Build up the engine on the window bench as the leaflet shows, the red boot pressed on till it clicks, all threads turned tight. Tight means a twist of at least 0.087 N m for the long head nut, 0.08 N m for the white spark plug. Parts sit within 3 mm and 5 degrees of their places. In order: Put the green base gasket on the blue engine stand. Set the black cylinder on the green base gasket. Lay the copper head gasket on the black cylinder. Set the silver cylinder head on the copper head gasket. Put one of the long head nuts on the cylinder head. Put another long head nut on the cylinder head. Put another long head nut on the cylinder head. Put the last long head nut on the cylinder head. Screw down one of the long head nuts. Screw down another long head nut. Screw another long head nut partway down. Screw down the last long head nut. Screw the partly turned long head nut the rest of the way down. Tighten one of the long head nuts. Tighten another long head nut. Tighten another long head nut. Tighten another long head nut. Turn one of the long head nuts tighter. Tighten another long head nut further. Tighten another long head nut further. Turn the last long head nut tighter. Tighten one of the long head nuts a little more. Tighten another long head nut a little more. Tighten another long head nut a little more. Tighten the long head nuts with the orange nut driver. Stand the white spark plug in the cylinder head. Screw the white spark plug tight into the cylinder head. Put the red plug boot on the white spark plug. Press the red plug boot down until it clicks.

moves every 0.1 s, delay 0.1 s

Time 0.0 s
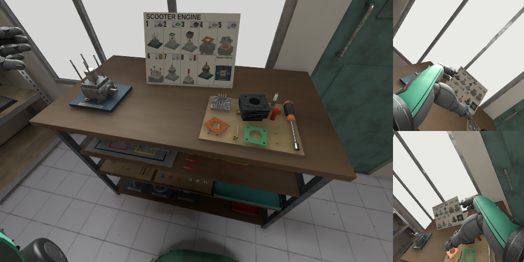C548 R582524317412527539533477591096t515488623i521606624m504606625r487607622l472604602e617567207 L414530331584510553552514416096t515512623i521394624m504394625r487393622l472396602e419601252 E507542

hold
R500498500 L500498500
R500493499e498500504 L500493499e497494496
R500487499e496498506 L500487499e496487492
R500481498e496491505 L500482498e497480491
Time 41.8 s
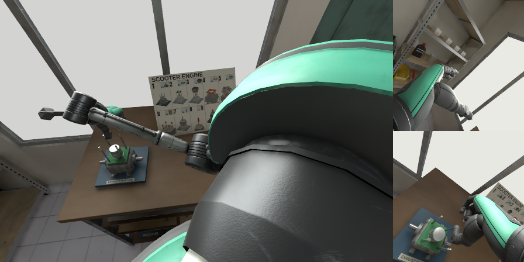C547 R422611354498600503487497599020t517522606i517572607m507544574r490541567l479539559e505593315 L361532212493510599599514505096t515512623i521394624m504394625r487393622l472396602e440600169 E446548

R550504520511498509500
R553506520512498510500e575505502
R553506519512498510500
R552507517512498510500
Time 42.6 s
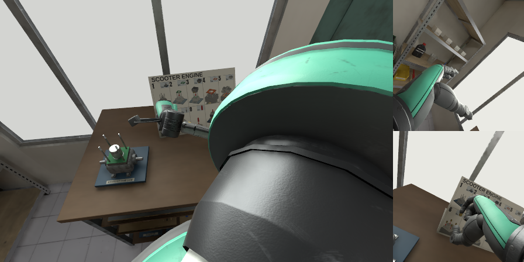C547 R465615370472590532486463592020t517522606i517572607m507544574r490541566l479539559e562590313 L361532212493510599599514505096t515512623i521394624m504394625r487393622l472396602e440600169 E446548

R552508509500499496500e542471485
R553508508500499495500e538471480
R553507506500499494500e534472476
R553507504499499494500e529476471
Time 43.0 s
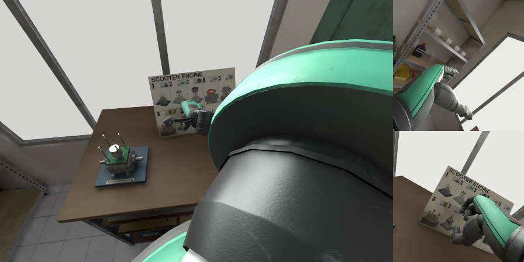C547 R487618374475591532482463591020t517522606i517572607m507544574r490541566l479539559e582577306 L361532212493510599599515505096t515512623i521394624m504394625r487393622l472396602e440600169 E446548

R554507504499499495500e522486461
R554507505500499495500e515494454
R554507504500499495500e510496455
R554507502500499495500e507493459
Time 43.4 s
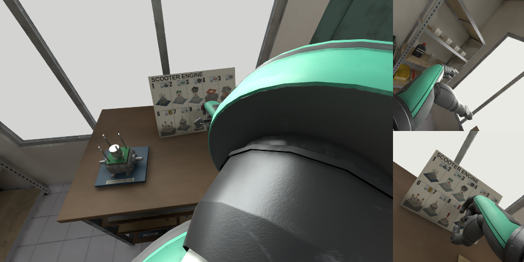C547 R510621376481593531478465591020t517522606i517572607m507544574r490541566l479539559e592570290 L361532212493510599599515505096t515512623i521394624m504394625r487393622l472396602e440600169 E446548

R554508500499499496500e506490465
R553506499498499496500e506486471
R553507498495499498500e502492473
R551506497492499500500e497499475
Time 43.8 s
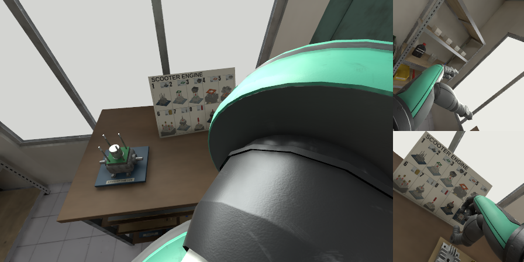C547 R534624376486595528474470592020t517522606i517572607m507544574r490541566l479539559e595565275 L361531212493510599599515505096t515512623i521394624m504394625r487393622l472396602e440600169 E446548

R551506494490499501500e496501480
R551506492488498501500e497501485
R552507490488498502500e497503490
R552506490488498502500e494509493
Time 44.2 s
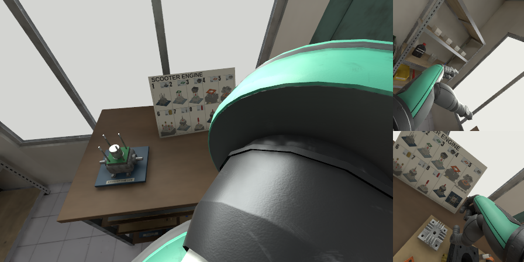C547 R556627372483598512472484595020t517522606i517572607m507544574r490541566l479539559e594565266 L361532212493510599599514505096t515512623i521394624m504394625r487393622l472396602e440600169 E446548

R550507489488498502500e491516498
R543508490490498502500e490518503
R532512492492499501500e490519505
R516515496e488520505
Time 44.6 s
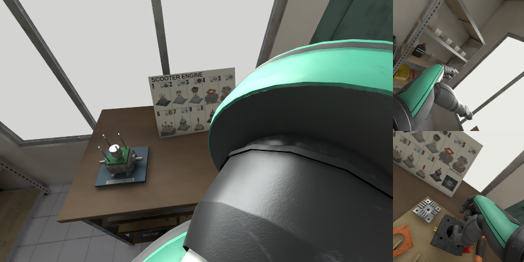C547 R576630368480598496470497595020t517522606i517572607m507544574r490541566l479539559e591571264 L361532212493510599599515505096t515512623i521394624m504394625r487393622l472396602e440600169 E446548

R505515499e489517503
Re494508502
R500502500
R500500500500500500500
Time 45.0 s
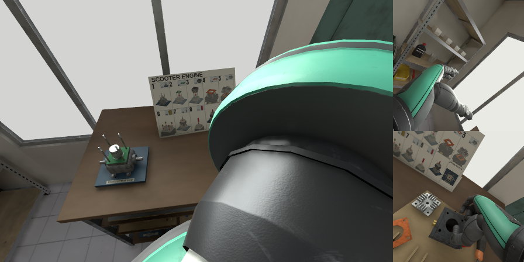C547 R578634367480598494470499595020t517522606i517572607m507544574r490541566l479539559e587577265 L361532212493510599599514505096t515512623i521394624m504394625r487393622l472396602e440600169 E446548

hold
hold
Rt500499501i500502501m500500501
Rt500491509i499514506m499503511r500500504l500500501
Rt500474514i500535507m498523533r498507526l501498512
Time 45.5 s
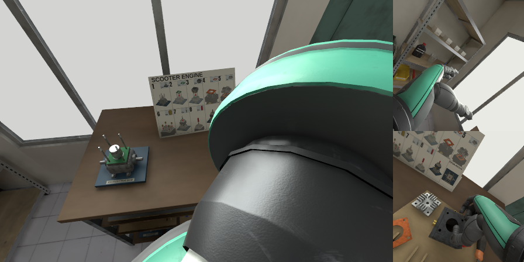C547 R578635367480598494470499595021t517522606i517572607m507544574r490541566l479539559e586577266 L361532212493510599599515505096t515512623i521394624m504394625r487393622l472396602e440600169 E446548

Rt500456508i503545501m497561539r496539547l497516538
Rt498451492i505540494m499575524r496572539l493557542
Rt496466487i505526492m500566501r501584511l489584513
Rt498483489r498557492l492568491
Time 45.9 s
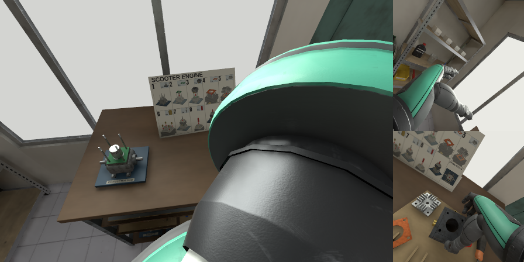C547 R578635367480598494470499595096t517481618i519617612m504595617r489573613l476553598e586577266 L361532212493510599599515505096t515512623i521394624m504394625r487393622l472396602e440600169 E446548

Rl498533482
Rt501498497l501510490
Rt501506505i500496504m500496504r500495505l503493506
Rt500512509i500490509m500489510r500488510l502489510
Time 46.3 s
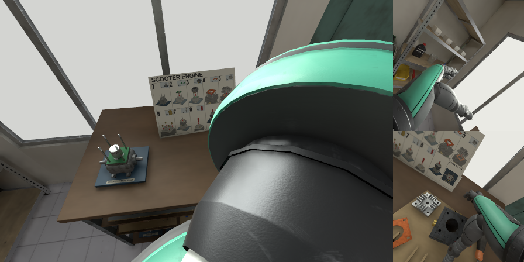C547 R578635367480598494470499595096t515464607i521629607m504630608r487630605l469622588e586577266 L361532212493510599599515505096t515512623i521394624m504394625r487393622l472396602e440600169 E446548

Ri500489510m500489510
Rt500509506i500487509m500488509r500487509l501497503
Rt500505503i500492505m500489507r500494504l501496503
Rt500504502i500492504m500494503r500495503
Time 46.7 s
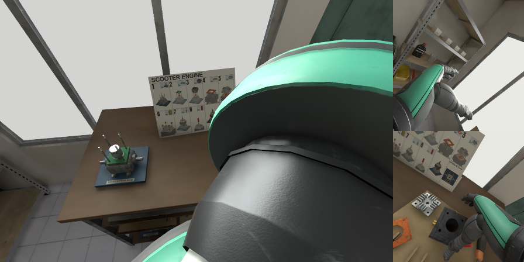C547 R578635367480598494470499595096t515475616i521618617m504618618r488618615l471611597e586577266 L361532212493510599599515505096t515512623i521394624m504394625r487393622l472396602e440600169 E446548

Rt500504502i500495503m500496502r500497502
Rt500505503m500498501r500497502
Rt500500501m500498501
Rt500495497
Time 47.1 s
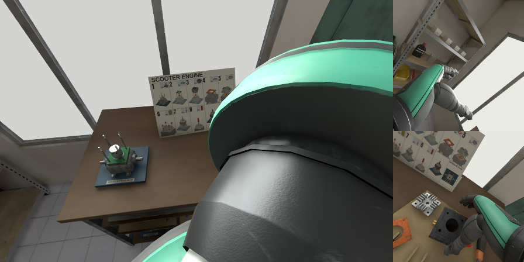C547 R578635367480598494470499595096t515481619i521610622m504611622r488612619l472608599e586577266 L361532212493510599599515505096t515512623i521394624m504394625r487393622l472396602e440600169 E446548

Rt500501501
Rt500505502i500498501
R500503499t500500499i499500500
R501511498500499499500t500502501i500501500
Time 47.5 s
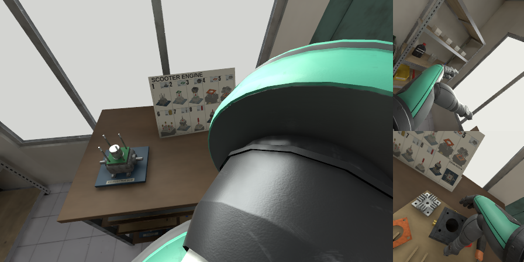C547 R578635367480598494470499595096t515482620i521609622m504610623r488611620l472608599e586577266 L361532212493510599599515505096t515512623i521394624m504394625r487393622l472396602e440600169 E446548

R502517497i500501499
R501518498
R500517499499500500500
R500515500
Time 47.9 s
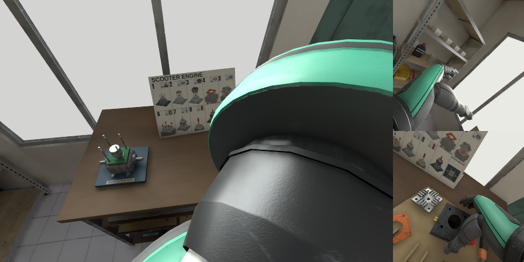C547 R579641366480598494469500595096t515483621i521609622m504610623r488611620l472608599e585579266 L361532212493510599599515505096t515512623i521394624m504394625r487393622l472396602e440600169 E446548

R500511501
R500506500
hold
hold
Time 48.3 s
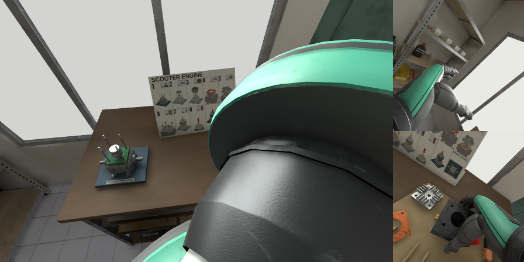C547 R579646366480598493469500595096t515484621i521610621m504610623r488611620l472608599e584581267 L361532212493510599599515505096t515512623i521394624m504394625r487393622l472396602e440600169 E446548

hold
Rt500505502i500497502m500496502r500494502l500496503
Rt500511503i500492504m500490502r500489502l500492505
Rt500512503i500490504m500489502r500488502l500490506
Rt500509502i500489502m500490501r500489500l500492504
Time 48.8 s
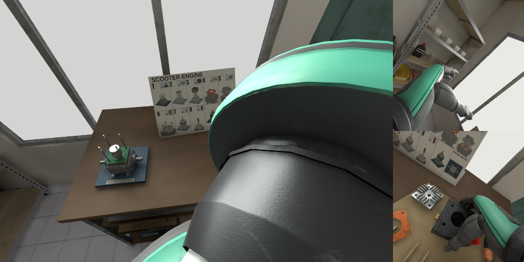C547 R579646366481598493469500595096t515488623i521607623m504606624r488606621l472605602e584581267 L361532212493510599599515505096t515512623i521394624m504394625r487393622l472396602e440600169 E446548

Rt500503501i500496501r500498500
Rt500512502i500490503m500495501r500498500l500501499
Rt501540500i500479503m500490500r500494501l500507496
Rt503563490i499464501m500483499r500491501l500506497
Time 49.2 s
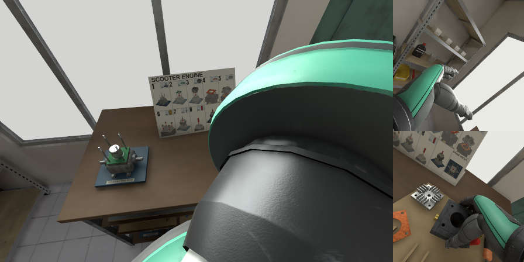C547 R579646366481598493469500595092t515493624i521600626m504599625r488599621l472598605e584581267 L361532212493510599599515505096t515512623i521394624m504394625r487393622l472396602e440600169 E446548

Rt503561490m500482499r500491501
Rt503566491i499460497m500476498r501490501
Rl500499501
Rt502567490l500498501
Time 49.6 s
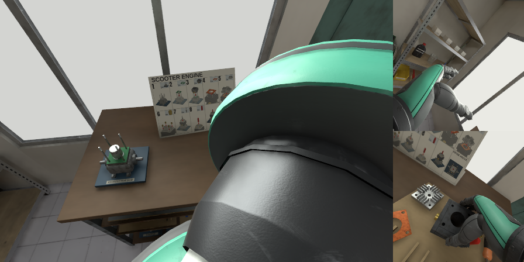C547 R579646366480598493469500595087t516496624i520598626m504598625r487598622l472604602e584581267 L361532212493510599599515505096t515512623i521394624m504394625r487393622l472396602e440600169 E446548

Ri500464498m501479498
Rl500496502
Rl500496502
R500496499l500496502
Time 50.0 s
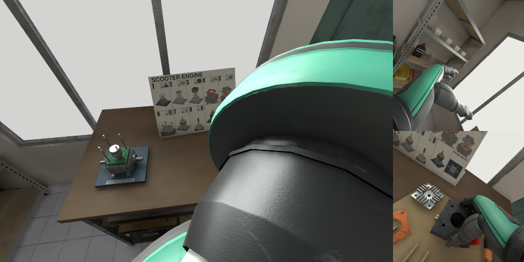C547 R579646366481598493469501595088t515494624i521597625m504597626r488597622l473599605e584581267 L361532212493510599599515505096t515512623i521394624m504394625r487393622l472396602e440600169 E446548

R500491499r500492501l499496502
R500485500
R500481500
R499481500
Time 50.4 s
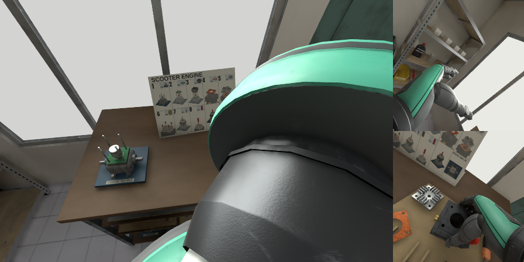C547 R579643366481598493469501595088t515493624i521596625m504597626r487597622l472596606e584580266 L361532212493510599599515505096t515512623i521394624m504394625r487393622l472396602e440600168 E446548

R500480500
R500485500
hold
hold
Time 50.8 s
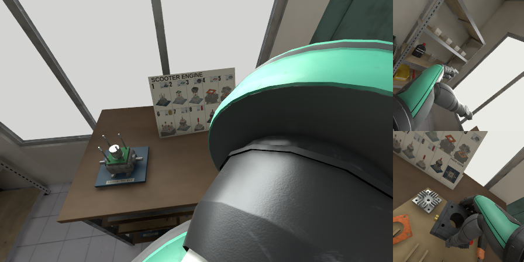C547 R579637366481598493469501595088t515493624i521596625m504597626r487597622l472596607e586578265 L361532212493510599599515505096t515512623i521394624m504394625r487393622l472396602e440600169 E446548

R493488500501498500500
R485477500501496500500
R477467500500494500500e502498500
R472461499500493500500t503570490l501498501e500502502
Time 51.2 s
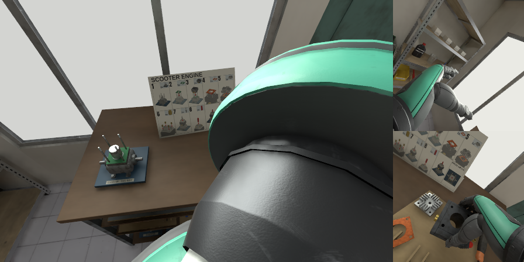C547 R576633366481598493466500594088t515493624i521596625m504597626r487597622l472596607e586577264 L361532212493510599599515505096t515512623i521394624m504394625r487393622l472396602e439600168 E446548

R467457499500492501500e497506505
R467455499500491501500e496508509
R467454500500491500500e494511515
R467455500500492500500e498506518
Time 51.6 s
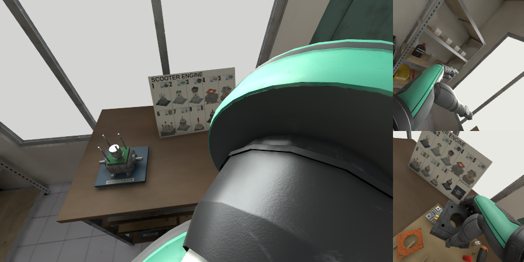C547 R563616366481598491455500589088t515493624i521596625m504597626r487597622l473596607e585579266 L361531212493510599599515505096t515512623i521394624m504394625r487393622l472396602e439600168 E446548

R466455500500492501500
R465456500499491501500
R462459499500491500500
R459462499500491500500
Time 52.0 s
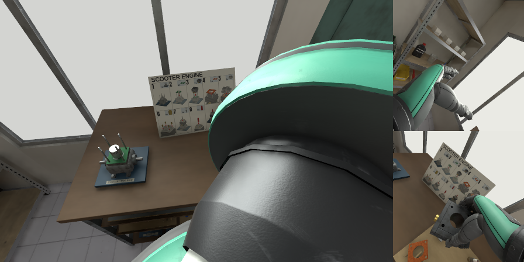C547 R549598366483598489444500583088t515493624i521596625m504597626r487597622l473596607e586579275 L361532212493510599599515505096t515512623i521394624m504394625r487393622l472396602e440600168 E446548

R456467500500489501500l499499500
R452472500500487501500
R449478500500486500500
R447484500500486500500l500498501
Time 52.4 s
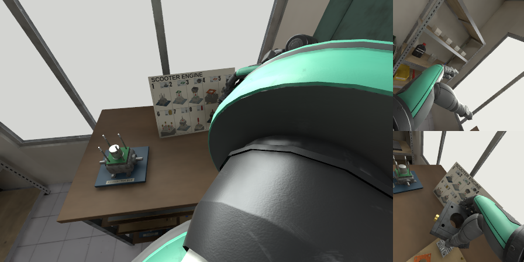C547 R530585365485598486431500573088t515493624i521596625m504596626r487597622l473595607e588576289 L361532212493510599599515505096t515512623i521394624m504394625r487393622l472396602e440600169 E446548

R446490500500486501500l499495502
R446493500500486501500
R446496500501486501500
R446496500501486501500l500499500e489479541
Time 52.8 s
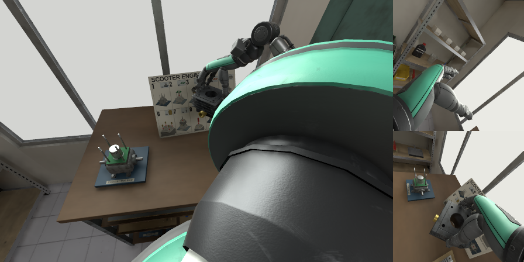C547 R507581365489598483417501556087t514494624i521596625m504596626r487596622l472590609e586570307 L361532212493510599599515505096t515512623i521394624m504394625r487393622l472396602e440600168 E446548

R445496499501486501500e486474542
R445496500500486501500e482470543
R444496500500486501500e479465542
R444496500501486501500t505570490l499504499e475454541
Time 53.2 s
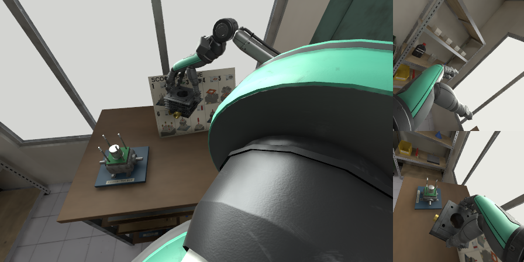C547 R484581365493598481407501537087t514494624i521596625m504596626r487596622l473587610e579559326 L361532212493510599599515505096t515512623i521394624m504394625r487393622l472396602e440600168 E446548

R444495499501486502500e470441538
R445495499501487502500e461430533
R446495500501487501500e449428527
R446496501501487501500t506570490i499464498l500499500
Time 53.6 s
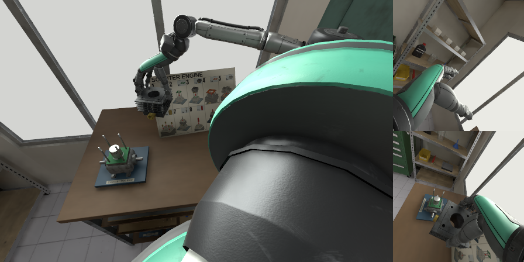C547 R461581364497598480401501517087t514494624i521596625m504596626r487597622l473591609e565534342 L361532212493510599599515505096t515512623i521394624m504394625r487393622l472396602e440600168 E446548

R444496500501487502500
R445495501501487502500
R449496501500488501500r501493500l499502499
R457498500500489501500
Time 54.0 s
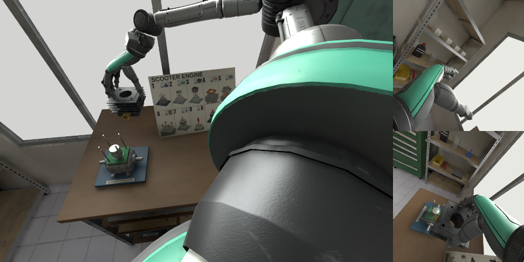C547 R439581364502598480400501497087t515494625i521597625m504596626r487596622l473590609e539515349 L361532212493510599599514505096t515512623i521394624m504394625r487393622l472396602e440600168 E446548

R473503500501493502500
R488507501
R498504501r501492501l500499501
R502499501500500501500
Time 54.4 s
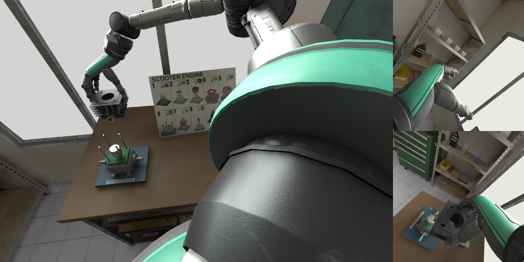C547 R426584364503598480401501485087t515494625i521597625m504596626r488596622l472592608e524516350 L361532212493510599599514505096t515512623i521394624m504394625r487393622l472396602e440600168 E446548

hold
Rm500480498r500493500l500498501
Rl500497501
hold
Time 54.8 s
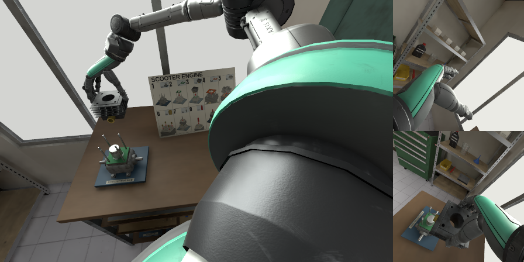C547 R426585364503598480401500485087t515494625i521597625m504596626r488596622l472591608e523517350 L361531212493510599599515505096t515512623i521394624m504394625r487393622l472396602e440600168 E446548

R500495499
hold
R501495499r501492501l499500500
hold
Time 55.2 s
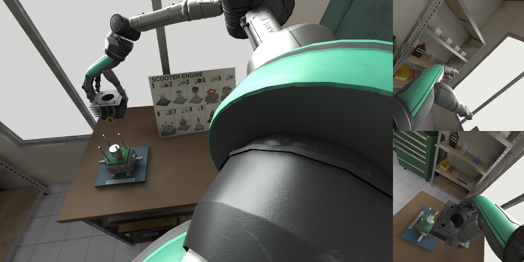C547 R425584364503598480401500485087t515494625i521597625m504596626r487596622l472590609e523516350 L361532212493510599599514505096t515512623i521394624m504394625r487393622l472396602e440600168 E446548

hold
Rr501493500l500501500
R499500495
R497506487501500501500
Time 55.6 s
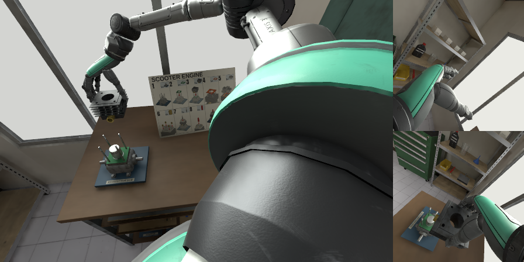C547 R425584364503598480401500485087t515494625i521597625m504596626r487596622l472591609e523516350 L361532212493510599599514505096t515512623i521394624m504394625r487393622l472396602e440600168 E446548

R495512477m501480498l500498501
R493517469502500501500
R491519466502500502500
R492518468501500502500
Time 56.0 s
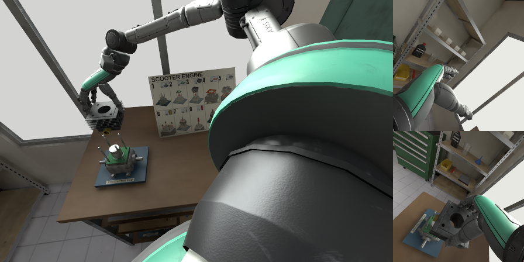C547 R423592354501598483401499485087t515494625i521597625m504596626r488596622l472590609e523516350 L361531212493510599599514505096t515512623i521394624m504394625r487393622l472396602e440600168 E446548

R494516475501500502500
R497513486r501492501l499500500
R500508494
R500502498
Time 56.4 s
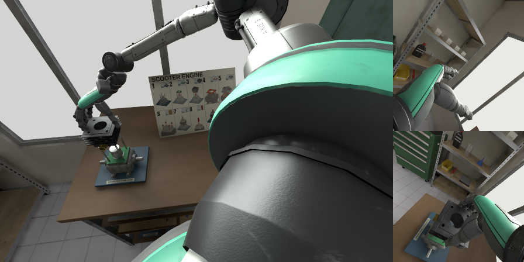C547 R421599345499599484401497486087t515494625i521597625m504596626r488596622l472590609e520517350 L361532212493510599599514505096t515512623i521394624m504394625r487393622l472396602e440600169 E446548

Rt503570490r501493500l500501500
hold
hold
Rl500498501
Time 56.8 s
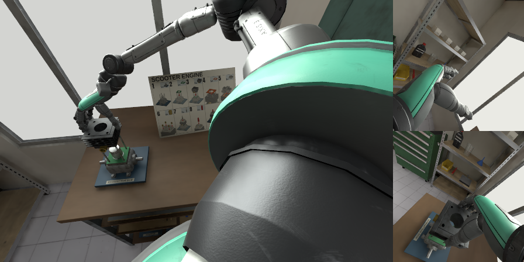C547 R420600345499599484401497485087t515494625i521597625m504596626r488596622l472591609e520517350 L361532212493510599599514505096t515512623i521394624m504394625r487393622l472396602e440600168 E446548

R502497500
R502499500
R501501500
R500502500r500492501l500501500
R500502500
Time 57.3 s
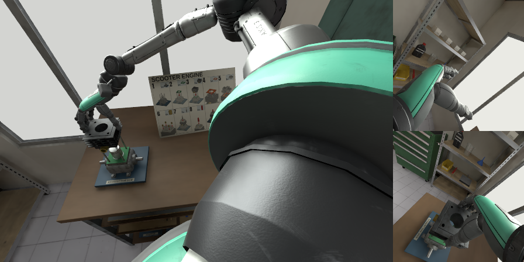C547 R421601345499599484401497485087t515494625i521597625m504596626r488596622l472590609e520518350 L361532212493510599599514505096t515512623i521394624m504394625r487393622l472396602e440600168 E446548

R501502499
R501502499l500499500
R501502500e496497499
R500502500e495495498
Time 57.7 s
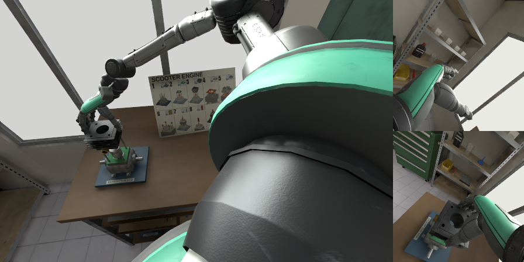C547 R421603345499599484401497486087t515494625i521597625m504596626r487596622l473590609e519519350 L361532212493510599599514505096t515512623i521394624m504394625r487393622l472396602e440600168 E446548

R500502499r501493500l499503499e496498499
R501503499e497498499
R501502500e497497499
R501502500e495498499
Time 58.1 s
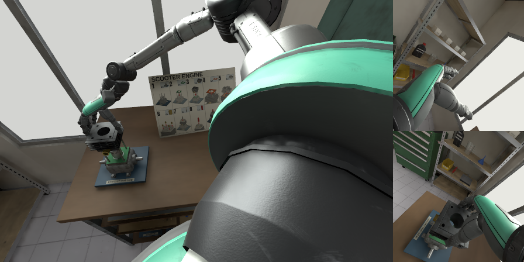C547 R421606345499599484401497485087t515494625i521597625m504596626r488596622l473588609e517518349 L361531212493510599599514505096t515512623i521394624m504394625r487393622l472396602e440600168 E446548

R501503499e496498499
R500503500e496499499
R500502500e496499499
R501502499e497498499
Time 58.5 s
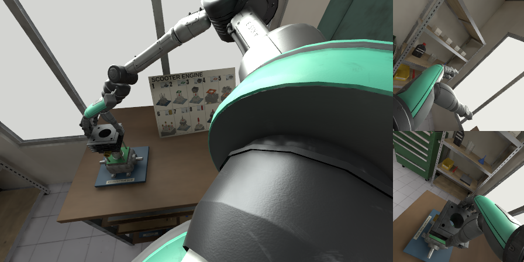C547 R421608345499599484401497485087t515494625i521597625m504596626r488596622l473589609e516518349 L361532212493510599599514505096t515512623i521394624m504394625r487393622l472396602e440600168 E446548

R501502499501500500500r501492501l498502499e496498499
R501502500e496498499
R501501500e497498499
Re497498499
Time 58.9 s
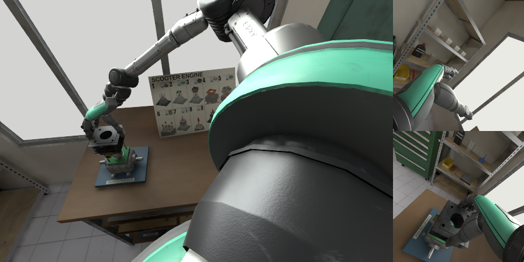C547 R421611345499599484401497485087t515494625i521597625m504596626r488596622l473588609e514518349 L361532212493510599599514505096t515512623i521394624m504394625r487393622l472396602e440600168 E446548

hold
R501497499
hold
hold
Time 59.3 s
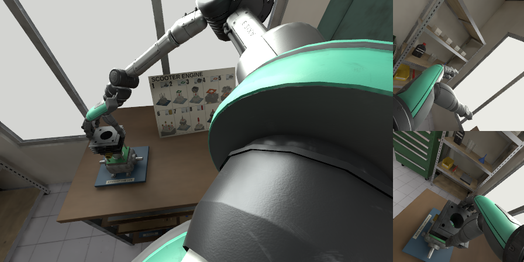C547 R421611345499599484401497486087t515494625i521597625m504596626r488596622l473588610e514517348 L361531212493510599599514505096t515512623i521394624m504394625r487393622l472396602e440600168 E446548

hold
R501498499 L501500499
L501501499
R500498500 L501501499
R500499500t504570489i499463497r501493500l497504499 L501501499e501502497
R501499499 L501502499e501502496
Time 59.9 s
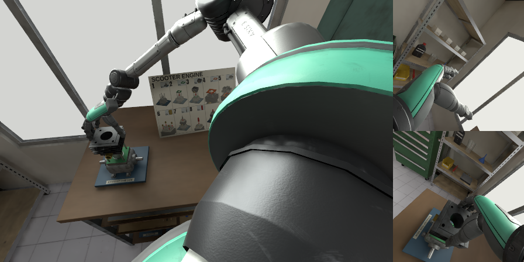C547 R421611345499599484401497486087t515494625i521597625m504596626r488596622l473588610e513517348 L361532212493510599599514505096t515512623i521394624m504394625r487393622l472396602e440600168 E446548

R501500499 L501503499e500503497
R500499500r500492501l500501500 L501502499e500503498
R501500500 L501503499e500503499
R501500499 L501503499e500503499
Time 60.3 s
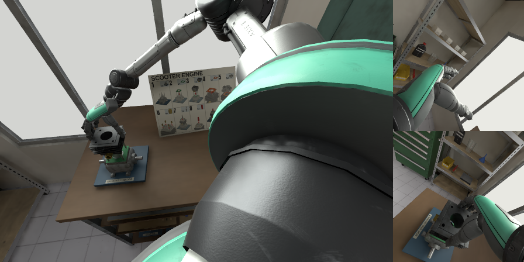C547 R421611345499599484401497486087t515494625i520597625m504596625r488596622l470592608e513517348 L361532212493510599599514505096t515512623i521394624m504394625r487393622l472396602e440600167 E446548

R501500500 L501503499e500503499
R500501500 L501503499e500504498
R500501500 L501504499e500504498
R501501499 L500504499e500505499
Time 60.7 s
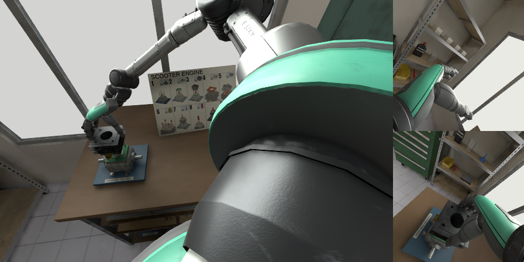C547 R421611345499599484401497486087t515494625i520597625m504596625r487596622l471592608e514517348 L361532211493510599599514505096t515512623i521394624m504394625r487393622l472396602e441599167 E446548

R501501499t503569490r501493500l501501500 L500504499e500504499
R500502499 L501504499e500505499
R500502500t503568490l501497501 L501505499e500505499
R501502500 L501505499e500505499
